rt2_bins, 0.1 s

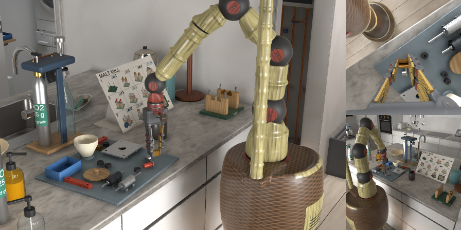R 410 216 90, 0 1 -100, 45 89 1, 28. Base. Camera -794 1714 990, 56 -75 -36, -80 -60 0

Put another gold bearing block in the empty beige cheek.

0 133 107 132 128 129 132 216 128 128 128
